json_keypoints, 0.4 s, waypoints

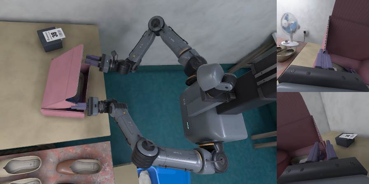R 615 -337 179, 98 -18 3, -17 -98 -13, 24. L 678 -63 165, 100 1 9, 0 -100 6, 2. Base. Camera 625 241 1173, -27 -35 -90, -96 6 26
{"right": {"points": [496.8, -316.4, 175.4, 618.6, -315.8, 181.4, 611.1, -359.0, 175.7]}, "left": {"points": [558.1, -64.2, 153.7, 677.6, -74.3, 165.5, 677.6, -52.5, 164.2]}, "base": [0.0, 0.0, 0.000]}

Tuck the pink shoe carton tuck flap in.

{"right": {"points": [518.1, -356.0, 282.6, 637.7, -372.2, 264.6, 621.6, -408.0, 244.2]}, "left": {"points": [556.9, -65.4, 153.9, 676.6, -74.4, 163.5, 676.5, -54.3, 162.2]}}
